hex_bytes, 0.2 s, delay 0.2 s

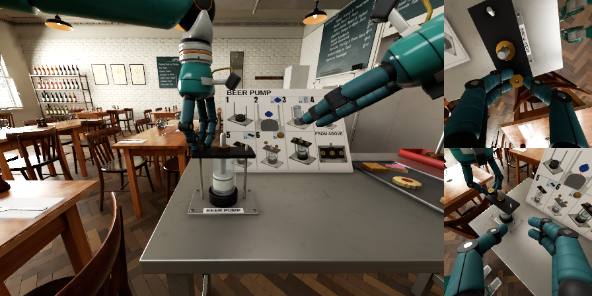R 151 26 260, -54 60 59, 73 0 68, 33, tips 0 -26 145, 12 24 146, -12 25 147. L -47 88 331, 0 100 -1, -36 -1 -93, 15, tips 0 17 145, 12 -15 146, -12 -16 146. Base. Head 0 17. Camera 1084, 0 29 96, 100 0 0

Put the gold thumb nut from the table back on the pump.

800800800800800800BCA8008008008008008008008008008038028068068046BAD0E8008248038007DC8028007DD801800800800800800
